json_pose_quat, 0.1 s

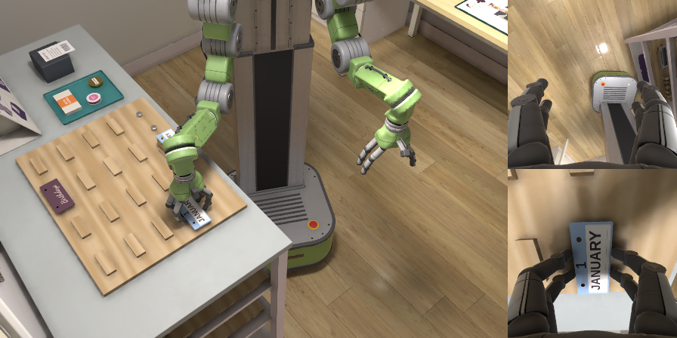R 395 -345 34, 0 0 -100, -43 90 0, 55, tips 18 -36 147, 18 36 147, -18 36 147, -18 -36 147. L 395 235 98, 0 0 -100, 0 -100 0, 126, tips 18 74 147, 18 -74 147, -18 -74 147, -18 74 147. Base. Camera 1338 -324 1285, -64 11 -76, 20 98 -2
{"right": {"position": [0.395, -0.345, 0.034], "rotation": [0.000, -0.220, 0.976, 0.000], "gripper": 0.055, "thumb": [0.018, -0.036, 0.147], "index": [0.018, 0.036, 0.147], "middle": [-0.018, 0.036, 0.147], "ring": [-0.018, -0.036, 0.147]}, "left": {"position": [0.395, 0.235, 0.098], "rotation": [0.001, -1.000, 0.000, 0.000], "gripper": 0.126, "thumb": [0.018, 0.074, 0.147], "index": [0.018, -0.074, 0.147], "middle": [-0.018, -0.074, 0.147], "ring": [-0.018, 0.074, 0.147]}, "base": [0.000, 0.000, 0.000]}

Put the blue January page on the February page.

{"right": {"gripper": 0.039, "thumb": [0.018, -0.033, 0.147], "index": [0.018, 0.032, 0.146], "middle": [-0.018, 0.032, 0.147], "ring": [-0.018, -0.032, 0.147]}, "left": {"rotation": [0.000, -1.000, 0.000, 0.000]}}
